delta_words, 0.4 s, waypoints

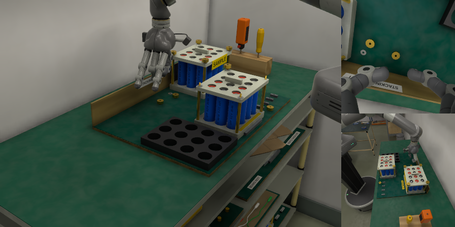R -25 508 1269, 0 100 -3, -35 -3 -94, 32, tips 0 -28 158, 30 125 157, 0 27 160, -30 125 157. Base. Camera 623, 1 45 89, 100 -2 0

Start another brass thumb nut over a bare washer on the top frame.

R left 2 down 91 away 3 tipleft 1 close 1t500500500i500500500m500500500r500500500 B500500500
